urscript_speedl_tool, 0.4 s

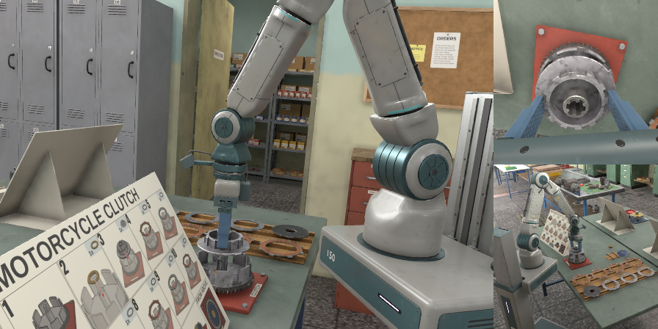R -24 296 836, -1 100 0, 1 0 100, 79. Base. Camera 415, 1 17 98, 100 -8 0

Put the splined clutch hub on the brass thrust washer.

speedl(in_tool([-0.001, 0.001, 0.008, 0.00, 0.00, 0.00]), a=5)
rq_move(94)
set_base([0.000, 0.000, 0.000])
